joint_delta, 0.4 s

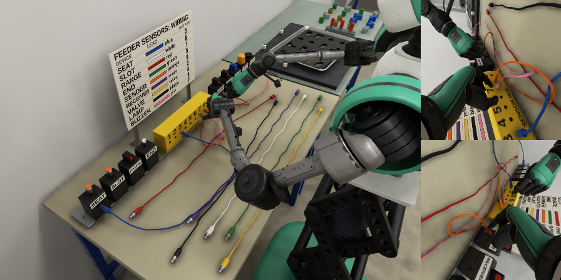R joints 40 46 -52 85 74 -39 -86, 585 -200 75, 67 -12 -74, 2 99 -15, 3, tips 15 34 124, 16 58 126, 7 45 63, -10 43 56, -22 42 51. L joints 42 24 -56 86 45 -39 -59, 576 -7 99, 71 2 -71, 0 100 3, 12, tips 15 -27 124, 16 -66 125, 6 -43 74, -10 -40 66, -22 -39 59. Torso joints 386. Base. Camera 55 764 840, 40 -61 -69, -84 -55 -1

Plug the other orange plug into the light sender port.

R502477497459512509467497t502510497i501492497m500500500r500500500l501499501 L500501500501501500500501t500500500i500500500m500500500r500500499l500500500 B500500500
